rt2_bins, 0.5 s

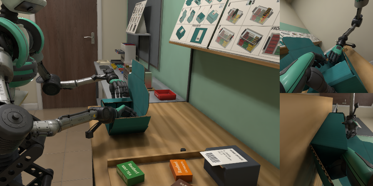R 524 -109 32, 83 5 -56, 1 100 10, 0, tips 12 41 122, 18 52 125, 4 53 125, -13 55 121, -30 50 109. L 486 102 91, 3 -66 -75, -13 74 -66, 86, tips 15 13 123, 21 -87 126, 4 -90 125, -12 -88 122, -27 -94 107. Base. Camera 313 -1041 459, 24 93 -28, 97 -24 3

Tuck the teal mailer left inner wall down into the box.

0 128 128 128 128 128 128 255 128 128 128 128 128 128 128 128 128 128 128 128 128 128 128 127 131 122 151 130 128 49 128 128 128 128 133 128 128 134 128 128 134 128 128 137 130 128 128 128
